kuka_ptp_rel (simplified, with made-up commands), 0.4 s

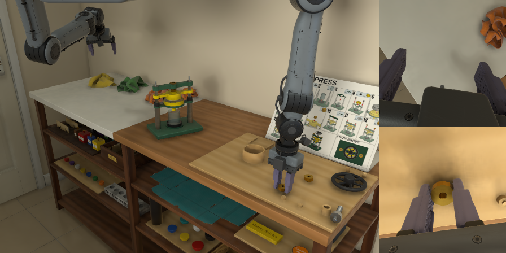R joints 28 68 -123 79 3 -9 -49, 76 -528 30, 0 0 -100, -50 -87 0, 28. L joints 12 9 -2 94 3 -73 18, 608 324 320, 54 16 -83, 31 -95 2, 94. Torso joints 781. Base. Camera -896 -480 648, 89 23 -40, 24 -97 -2

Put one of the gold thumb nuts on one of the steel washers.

R: PTP_REL {A1 5.55, A2 4.55, A3 0.53, A4 11.41, A5 -5.36, A6 -6.55, A7 -6.96}
R: GRIP(0.1)
